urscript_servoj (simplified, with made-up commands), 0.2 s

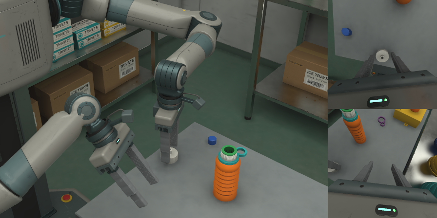R joints 56 19 -60 118 -143 97 50, 626 6 98, 52 24 -82, 41 -91 0, 70. L joints 68 45 -76 119 -104 96 96, 515 212 32, -1 0 -100, 42 -91 -1, 66. Torso joints 715. Camera 1194 -548 908, -55 60 -58, 74 68 0
right: servoj([0.9840, 0.3365, -1.0471, 2.0508, -2.4998, 1.6983, 0.8752])
right: rq_move(116)
left: servoj([1.1919, 0.7810, -1.3274, 2.0740, -1.8131, 1.6780, 1.6791])
left: rq_move(124)
set_torso([0.715])

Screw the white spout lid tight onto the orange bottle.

left: servoj([1.1697, 0.7805, -1.3382, 2.0655, -1.8421, 1.6583, 1.6712])
